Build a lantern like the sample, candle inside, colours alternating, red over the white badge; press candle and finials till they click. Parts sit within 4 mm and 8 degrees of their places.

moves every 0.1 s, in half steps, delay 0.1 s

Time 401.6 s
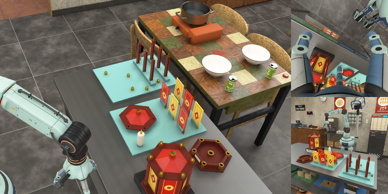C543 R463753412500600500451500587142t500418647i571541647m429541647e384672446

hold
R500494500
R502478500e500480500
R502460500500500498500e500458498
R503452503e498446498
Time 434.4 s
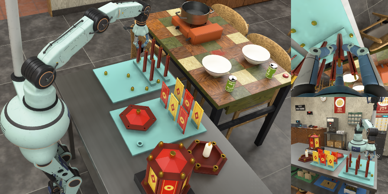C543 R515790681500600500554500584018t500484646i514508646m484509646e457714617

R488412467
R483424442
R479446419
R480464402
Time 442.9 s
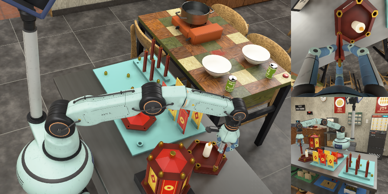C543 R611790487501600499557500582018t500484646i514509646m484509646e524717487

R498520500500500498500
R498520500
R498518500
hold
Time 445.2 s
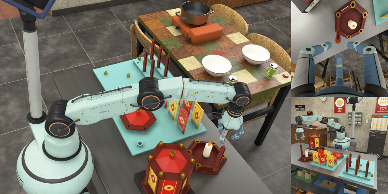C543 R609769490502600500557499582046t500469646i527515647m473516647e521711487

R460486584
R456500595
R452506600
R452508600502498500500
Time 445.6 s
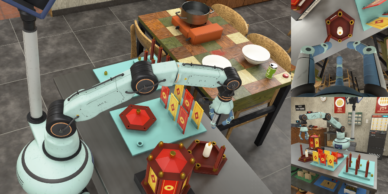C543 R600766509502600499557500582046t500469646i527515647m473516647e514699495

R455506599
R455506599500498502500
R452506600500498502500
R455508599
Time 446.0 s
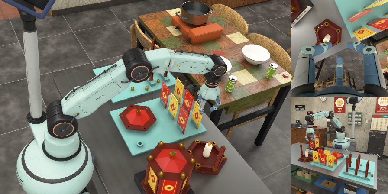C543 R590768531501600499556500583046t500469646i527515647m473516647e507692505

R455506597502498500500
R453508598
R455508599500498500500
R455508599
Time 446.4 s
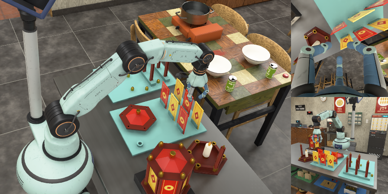C543 R578769555502600499554500584046t500469646i527515647m473516647e501690517

R454508601500498502500
R455506597502498502500
R454506601502498500500
R453508598
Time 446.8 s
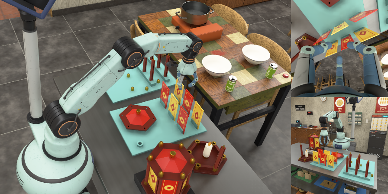C543 R569771574501600499554500584046t500469646i527515647m473516647e498692525

R453508598500498500500
R455506599
R455508597502498500500
R459508589
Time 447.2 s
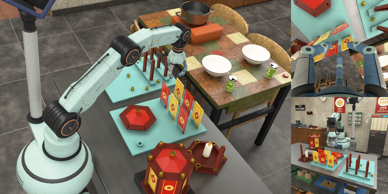C543 R559772596501600499552500585046t500469646i527515647m473516647e495698536

R469506569
R478504546
R489502524
hold
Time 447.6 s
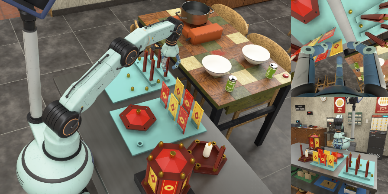C543 R552773610501600499552500585046t500469646i527515647m473516647e493707545

hold
hold
B500501500
B500505500
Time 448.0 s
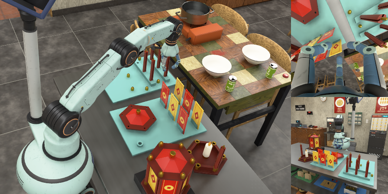C543 R552773610501600500552500585046t500469646i527515647m473516647e493708546

B500510499
B500515499
B500519499
B501523499
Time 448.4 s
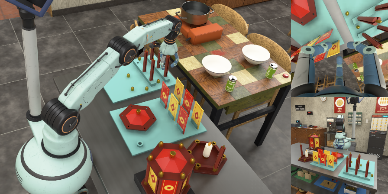C543 R550773614501600500552500585046t500469646i527515647m473516647e491708549

R500500502 B501527498
B500530498
B500532498
B501534498
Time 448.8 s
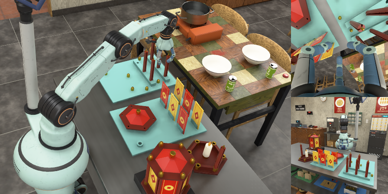C543 R545774625501600500553500585046t500469646i527515647m473516647e486708559

B501536498
B500537498
B500536498
B501536498
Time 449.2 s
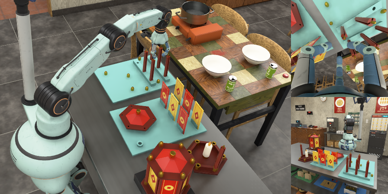C543 R539774638501600500553500585046t500469646i527515647m473516647e479708573

B501533498
B500531498
B500529498
B500526499
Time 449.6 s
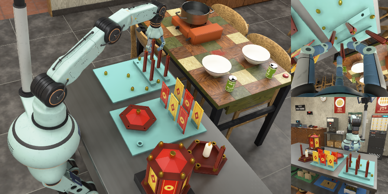C543 R533774650501600500554500584046t500469646i527515647m473516647e473708586

B500522499
B501517499
B501512499
B500508499
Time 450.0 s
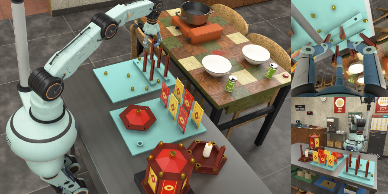C543 R529773658501600499554500584046t500469646i527515647m473516647e469708594

hold
hold
hold
hold
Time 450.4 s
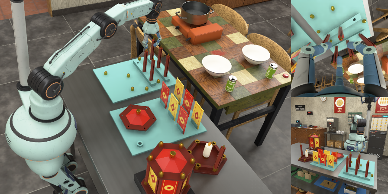C543 R529773659501600500554500584046t500469646i527515647m473516647e468708596

hold
hold
R486504508
R475510512
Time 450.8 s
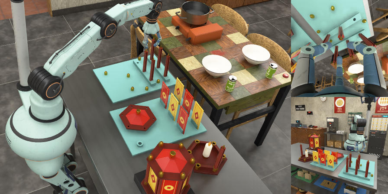C543 R528774659501600500554500584046t500469646i527515647m473516647e468708596

R480520511
R491526504
R500518500
hold
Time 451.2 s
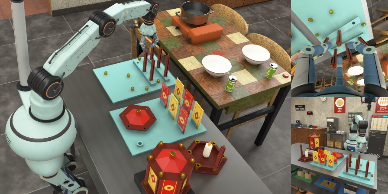C543 R525778661501600499554500584046t500469646i527515647m473516647e466706597

R500500500
hold
R500506500t500505500i495497500m505497500
R500532500
R500558500m505497500
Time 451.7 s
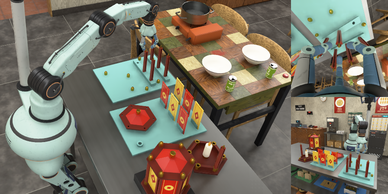C543 R525779661501600500554500584041t500471646i525514647m475515647e466706597

R502566500t500505500i495497500m505497500
R502560500i495497500m505497500
R500540500t500505500i495497500m505497500
R498524500t500505500i495497500m505497500
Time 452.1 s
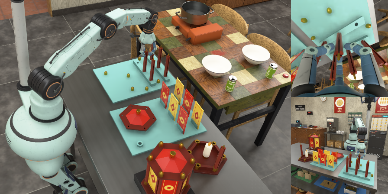C543 R525793661501600499554500584029t500477646i519511647m481511647e467710598

R500510500t500505500i495497500m505497500
Rt500505500i495497500m505497500
R500500500t500501500i498499499m502499499
Rt500504498i493496496m507496496
Rt500508496i488493493m512493493
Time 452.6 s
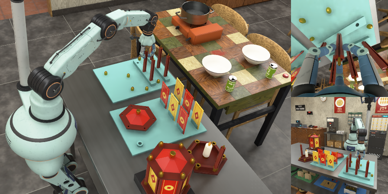C543 R525795661501600500554500584021t500481647i515509647m484509647e468711598

Rt500511495i486492492m514492492
hold
hold
R500478500m513492493
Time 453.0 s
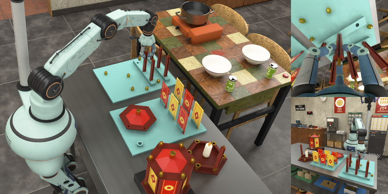C543 R525795661501600500554500584018t500482646i514508646m486509646e468711598

R500456500
R499430496
R496414489
R488420467
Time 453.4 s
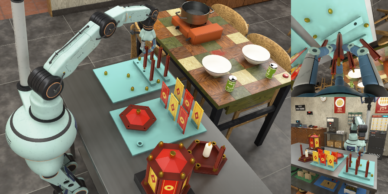C543 R525783661501600500554499584018t500482646i514508646m486509646e467707597

R480444443
R474472418
R474490400
R481500393
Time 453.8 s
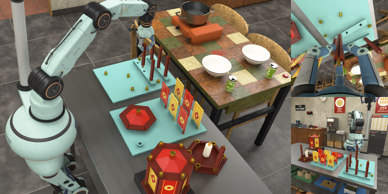C543 R520773646501600500554499584018t500482646i514508646m486509646e461691587

R488504390
R496506389498502502500
R506506391
R516506393
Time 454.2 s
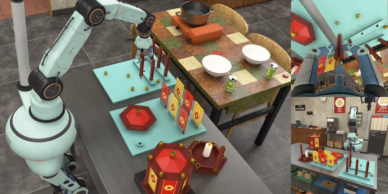C543 R519774622501600500555499584018t500482646i514508646m486509646e456677573

R524506393
R532506394500502500500
R540506395
R545506399498502500500
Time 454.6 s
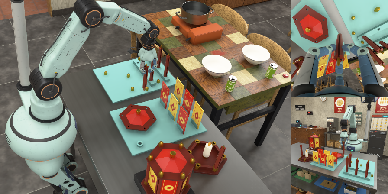C543 R525776598501600501555499583018t500482646i514508646m486509646e456672562

R550506404t500511495i488492493m512491493
R556506407
R560506405
R562506406
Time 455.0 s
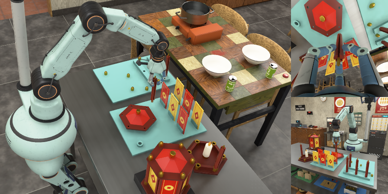C543 R536777577501600500556499583018t500482646i514508646m485508646e461673555

R564508408498502500500
R563506412
R563506412
R565506412
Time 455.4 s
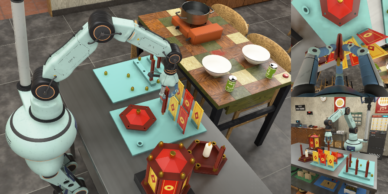C543 R550778556500600500557500582018t500482646i514508646m485508646e470678547

R565506412
R563506410500502498500
R562506408
R560506405
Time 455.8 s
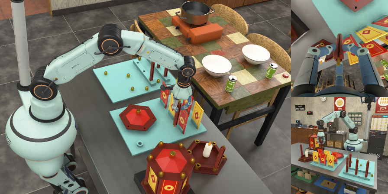C543 R565780537500600500557499582018t500482646i514508646m485508646e480688539

R556508405
R550510405
R543512412
R530520434
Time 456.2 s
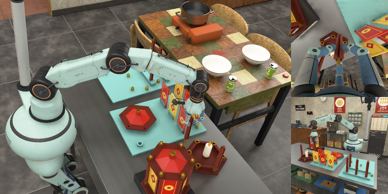C543 R577782515500600500557499582018t500482646i514508646m485508646e490702528

R518524459
R508516481
hold
R500500500
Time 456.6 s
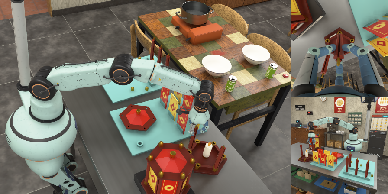C543 R580785508501600500557499582018t500482646i514508646m485508646e494712523

R502500500498502500500
hold
Rt500511494i488493494
hold
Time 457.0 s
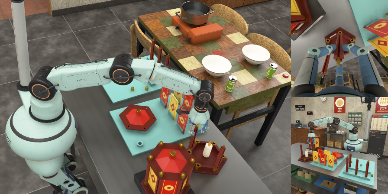C543 R580786508501600499558500581018t500482646i514508646m485508646e494712523

R500508502
R500518502
R500518502
R500514502
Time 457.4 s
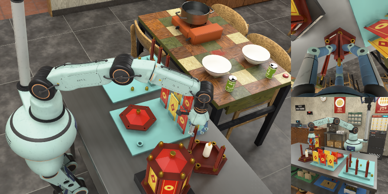C543 R580788508501600499558500581018t500482646i514508646m485508646e495712523

R500512500
R500512500
R500516502
R499522504498500500500
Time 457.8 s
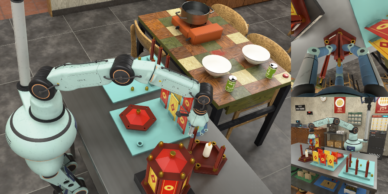C543 R580790508501600499558500581018t500482645i514508646m485508646e495713523

R502530502
R502532502498500502500
R500524502t500510496i490490494
hold
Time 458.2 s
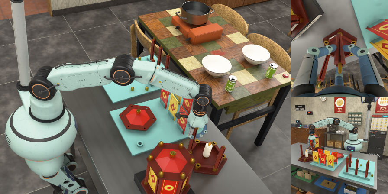C543 R580794509501600498558501582017t500483645i513510646m485506646e495714524

Ri490488494m513495494
hold
R500510500
R500502500
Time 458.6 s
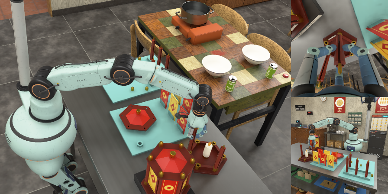C543 R580794509501600497558501582017t500482645i514509646m485506645e495714524

R500492500
R500484500m512496495
R500478500
R500484500i486490492m510495495
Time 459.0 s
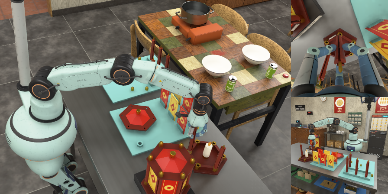C543 R580791508501600498558501581018t500482646i516508647m487507646e495713524

Rt500507497i491493494m506497497
hold
Ri490493494
hold
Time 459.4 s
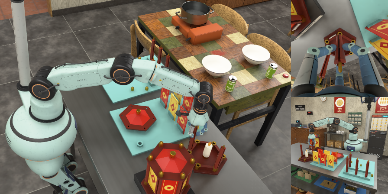C543 R580790508501600498558501581018t500482646i517508647m487508646e495713524

R500500502500504500500
R501502504500510500500
R503504507500516500500
R503504507500518500500
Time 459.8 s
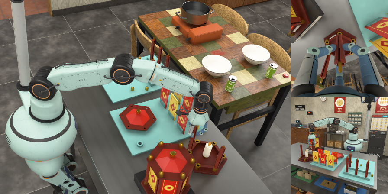C543 R580790509501600498562501578018t500482646i516508647m487508646e495713524

R501504504500514500500
R500502502500510500500
hold
R500500500
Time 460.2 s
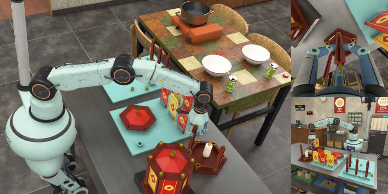C543 R581791510501600497569501572018t500482646i516508647m487508646e495714525

hold
hold
R500506498
R501510496
R501512496
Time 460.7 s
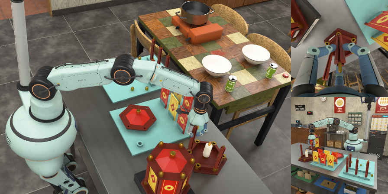C543 R581792510501600497569501572018t500482646i516508647m487508646e495714525

R500512498
R500512500i488493494m505497498
R502514498502502500500
R503516496504502501500
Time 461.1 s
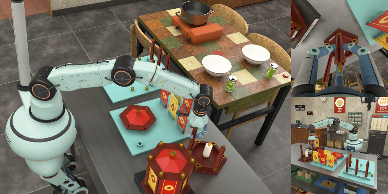C543 R581794509501600498570501572018t500482646i516508647m486508646e496715524

R501518494506500501500
R501520494
R501518494504500501500
R500510498
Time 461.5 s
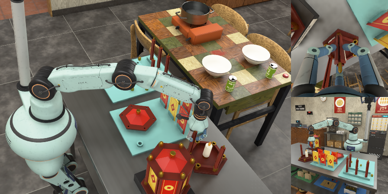C543 R581799508500600501570499571018t500482645i516508646m486508646e497719523

Rt501508497i488492494m507498497
R500506500t501509497i487491493m508497497
Rt501510496i486490492m510496496
Rt501508497i489492494m508496497
R500504500t500502499i496497498m503499499
R500502500t500499500i501501500m499500500
Rt500496500i503502500m497502500
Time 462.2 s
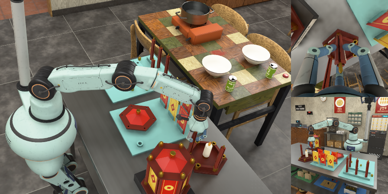C543 R581799508500600502570499571019t500482646i516509647m486508646e497720522

Rt500495500i504502500m496502500
hold
Rt500499500i503502500m496503500
R500496500t500495500i505503500m493504500
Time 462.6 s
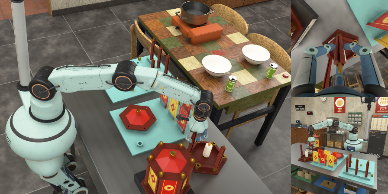C543 R581799508500600502570499571028t500477646i520511647m482510646e497720522

R500480500t500494501i506504500m492505500
R500460498t500494501
R500434498
R498412500
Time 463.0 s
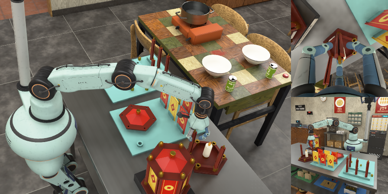C543 R581793508500600502570499571042t500471647i526515647m475515646e497718522

R498402502500500498500
R499402506
R496414520500498498500
R493436537
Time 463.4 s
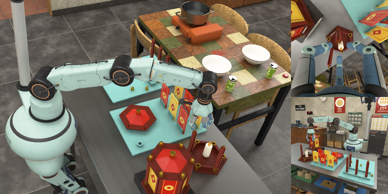C543 R581771509501600502570498571044t500470647i526515647m474515646e495713522

R488462563502498500500
R486486587502498498500
R483498601
R483506605501496496500
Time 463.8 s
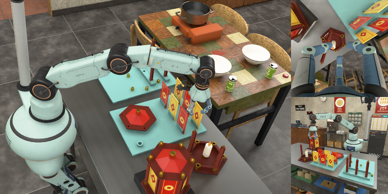C543 R579764524503600503569496572044t500470647i526515647m474515646e491703529

R483510603503494496500
R483508601503496496500
R483508603503496496500
R483508605503496494500
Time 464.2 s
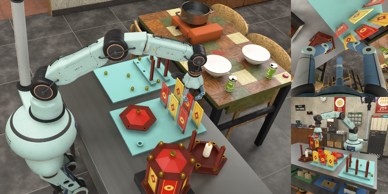C543 R575766548505600504566493575044t500470647i526515647m474515646e485694540

R483510603503494494500
R483508601503494496500
R483508603503494496500
R483508603503494496500
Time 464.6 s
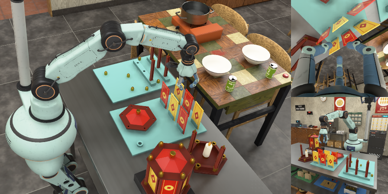C543 R571768571509599506563490577044t500470647i526515647m474515646e481691550

R483508603503496496500
R483510603503496494500
R483510605503494494500
R483508603503494496500
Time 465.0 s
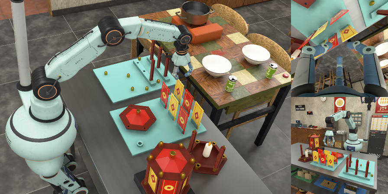C543 R567770594512599508559487579044t500470647i526515647m474515646e479691560

R483508603503494496500
R483510603503494496500
R485510603505496495500
R485510603505496495500
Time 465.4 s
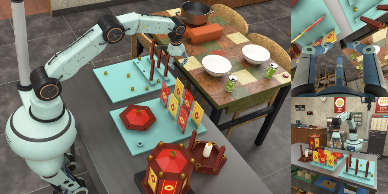C543 R563772616514598510556484582044t500470647i526515647m474515646e478695570

R483508605503496496500
R483510605503496496500
R483514601503496494500
R485518591
